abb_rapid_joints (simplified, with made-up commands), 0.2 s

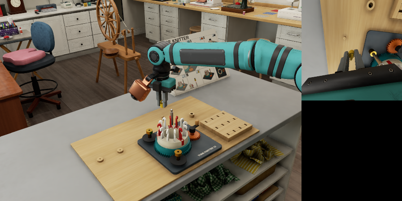R joints -14 8 90 0 82 -92, 723 166 107, 1 0 -100, -96 -28 -1, 16. Camera -82 839 674, 71 -54 -46, -63 -78 -5
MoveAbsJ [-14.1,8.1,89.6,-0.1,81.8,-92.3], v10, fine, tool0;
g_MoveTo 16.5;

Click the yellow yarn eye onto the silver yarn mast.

MoveAbsJ [-16.5,3.6,91.4,0.0,85.1,-97.3], v300, fine, tool0;
g_MoveTo 0.3;
